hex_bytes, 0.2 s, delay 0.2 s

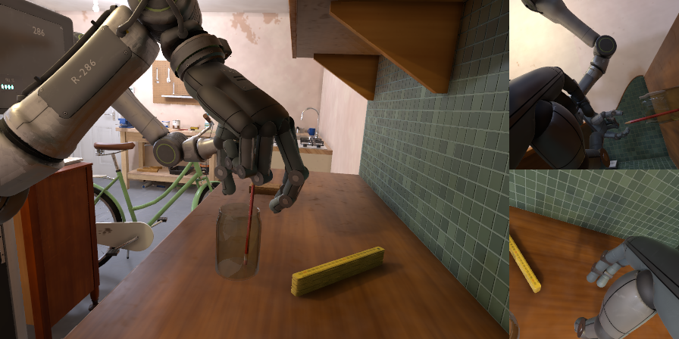R 4 109 381, 2 99 15, 88 5 -47, 57, tips 18 17 148, 28 90 149, 8 93 149, -11 47 79, -26 47 71. L -1 104 710, 37 19 -91, 88 25 40, 14, tips 21 -33 128, 20 -78 130, 8 -52 88, -11 -48 78, -25 -47 71. Camera 310, 1 21 98, 100 -5 0

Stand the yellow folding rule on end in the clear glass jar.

9C187C8F180E78E967A308008038008008008008007D78008008008008008008008008057FD800800800E0B800800800800800800800800800800800800800800800
